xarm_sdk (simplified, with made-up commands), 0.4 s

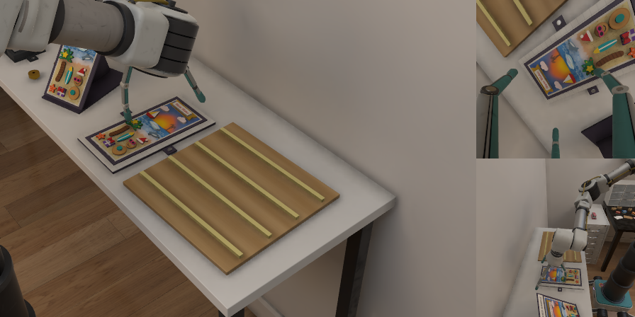R 527 203 54, 23 1 -97, -54 84 -11, 175, tips 0 -96 200, 84 48 199, -83 48 200. Base. Camera -70 -912 925, 45 62 -65, 81 -59 0
arm.set_servo_cartesian([526.8, 203.0, 53.9, -173.4, 11.2, -146.1])
arm.set_gripper_position(850)
arm.move_thumb(0.0, -96.4, 199.7)
arm.move_index(84.2, 47.8, 199.2)
arm.move_middle(-83.5, 48.2, 199.7)
base.move(0.0, 0.0, 0.0)

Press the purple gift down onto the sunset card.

arm.set_servo_cartesian([579.9, 191.4, 62.0, -173.4, 11.2, -146.1])
arm.move_index(83.2, 47.8, 199.2)
arm.move_middle(-83.7, 48.4, 199.5)
base.move(0.0, -0.1, 0.0)
